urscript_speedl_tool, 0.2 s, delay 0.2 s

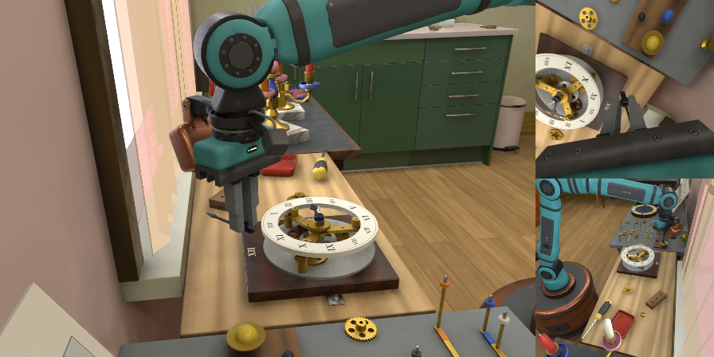R -42 288 537, 0 100 0, -68 0 -74, 14. Camera 417, -1 39 92, 100 3 0

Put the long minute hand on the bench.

speedl(in_tool([0.004, 0.042, 0.181, -0.02, 0.01, 0.44]), a=5)
rq_move(255)
